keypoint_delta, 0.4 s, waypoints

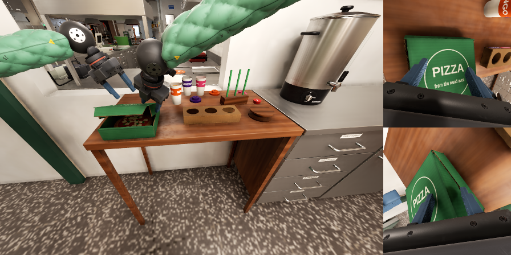R -163 233 468, -30 86 42, 83 45 -32, 54. L -286 204 528, 41 91 9, 91 -40 -7, 78. Base. Head 2 36. Camera 334, 0 59 80, 100 0 0

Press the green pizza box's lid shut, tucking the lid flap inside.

R503493500503502499496498502 L558549583484493384493506472 B500500500
